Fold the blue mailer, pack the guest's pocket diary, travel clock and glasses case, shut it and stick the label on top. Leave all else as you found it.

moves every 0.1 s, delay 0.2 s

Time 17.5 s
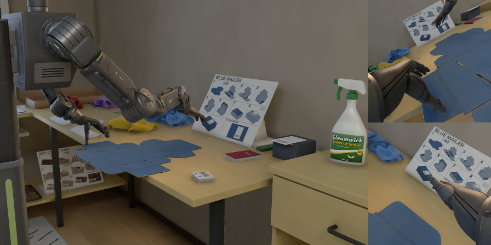C511 R507593689492596528572486568000t551584565i520587595m504600600r487603594l468593580e464555591 L410606685532594486420519443081t513511603i518412605m504410605r489410602l476412586e336523717

Rr501481493l503479494
Ri500497498m500494497r500493497
Rl501497499
R500506498 L499503499501500498500
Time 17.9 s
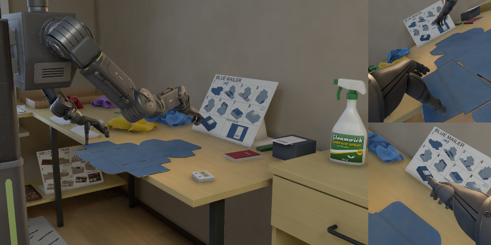C511 R507593689492596528572486568000t554581567i519569589m504573595r489567589l473559577e464555591 L410606685532594486420519443081t513511603i518412605m504410605r489410602l476412586e336523717

R500516498 L499506498503500496500
R499526498 L498508497504500494500
R498530498 L498508497506500492500
R498529498 L498506498505500492500
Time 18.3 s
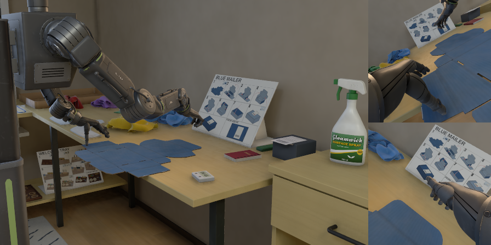C511 R507598689492596528572486568000t554581567i519568588m504571593r489566589l474558577e463556591 L410608685535593489421523444081t513511603i518412605m504410605r489410602l476412586e337525717

R498526498
R499525498 L499502498502500498500
R499524497
R499519497
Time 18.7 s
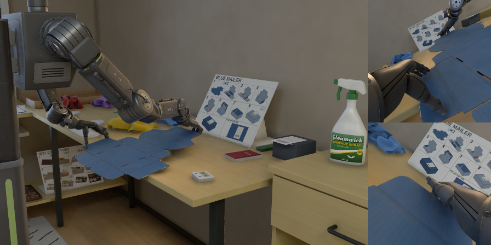C511 R506608688492596528572486569000t554581567i519568588m504571593r489566589l474558577e461556593 L410609684542591493423531445081t513511603i518412605m504410605r489410602l476412586e337527716

R499511498
hold
hold
hold
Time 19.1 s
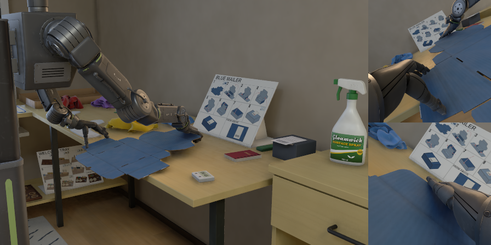C511 R506613688492596528571486569000t554581567i519568588m504571593r489566589l474558577e460556594 L410609684541591494423531445081t513511603i518412605m504410605r489410602l476412586e337527716

hold
Lt499499501
hold
R500500500
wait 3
Ri500488493m500487493r501487493l501490493
Ri499480484m500478483r501479483l502484485
Ri500496497m500496497r500496497l500497497
Rt499500500i500497498m501497498r500498498l500498499
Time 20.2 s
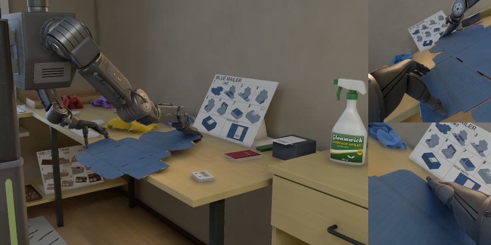C511 R506613688492596528572486568000t554581567i519561585m504564590r489559585l475552573e460556595 L410609684541591493423531445081t513511603i518412605m504410605r489410602l476412586e337527716

Rt498501500i501498498m501498497r501498498l499499499
Rt498501500i500496497m501496497r501497497l500498498
Rt497502499i500496496m500496496r500496497l500498498
Ri500497497m500497496r500497497l500498498
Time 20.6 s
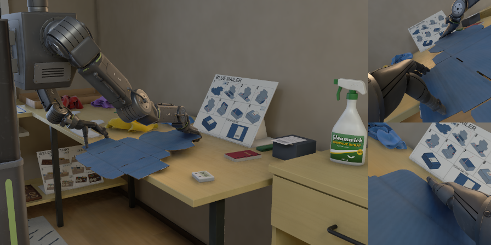C511 R506613688492596528572486568000t553581567i519553578m504554582r490551578l475546568e460556595 L410609684541591493423531445081t513511603i518412605m504410605r489410602l476412586e337527716

Rm500497496l500498498
Rt498501500i500498498
Rt498501500i500498498m500498498r500499498 Lt498499501
Ri500499499m500499499r500499499
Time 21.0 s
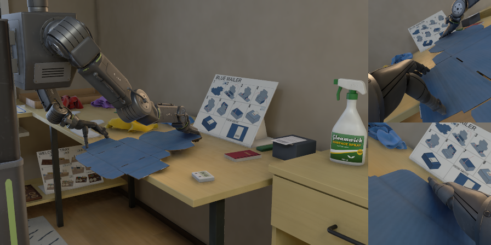C511 R506613688492596528572486568000t551583566i519549575m504551578r490547575l475544566e460556595 L410609684541591493423531445081t513511603i518412605m504410605r489410602l476412586e337527716

Rt499500500i500499499m500499499
Ri500499499m500499499r500499499
Rt505497501i500500499r500499498l500498497
hold
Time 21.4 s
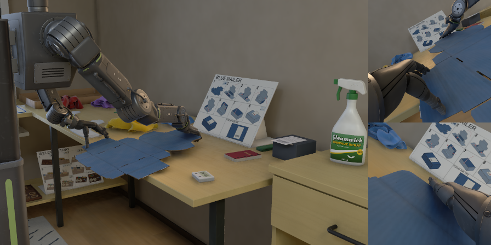C511 R506613688492596528572486568000t549583566i519548573m504549577r490546574l475544566e460556595 L410609684541591493423531445081t513510603i518412605m504410605r489410602l476412586e337527716

hold
Lt499500500
Rl500500499 L500501499
L501500499
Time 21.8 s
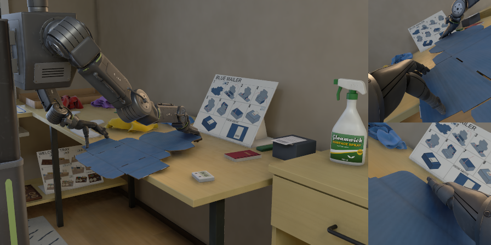C511 R506613688492596528572486568000t553581567i519548572m504549576r490545572l475542563e460556595 L410609684541591493423531445081t513510603i518412605m504410605r489410602l476412586e337527716

R501500499
Lt499501500
Lt499501499
Lt499502499
Lt499502498
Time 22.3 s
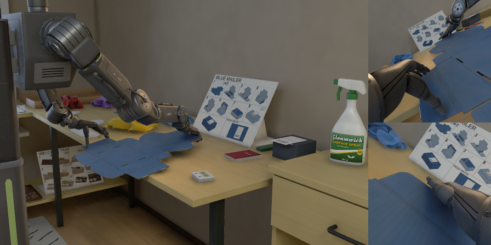C511 R506612688492596528572486568000t554581567i519548572m504549576r490545572l475542562e460556595 L410609684541591493423531445081t512511603i518412605m504410605r489410602l476412586e337527716

Lt499502499
Lt500502500
Lt502501500
Lt501499500
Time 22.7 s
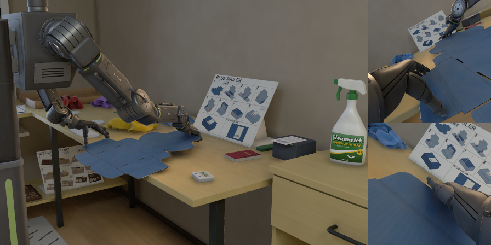C511 R506612688492596528572486568000t554581567i519548572m504549576r490545572l475542562e460556595 L410609684541591494423531445081t512513602i518412605m504410605r489410602l476412586e337527716

R498497499501499500500i500501501m500501502r500501502l500501501 L500502499499500502500t499498500
R494484499501497500500 L502504500495499507500t500498501
R490469498502495500500 L503506501492499512500t499497501
R486453494502492500500l500500501 L504507502490500515500
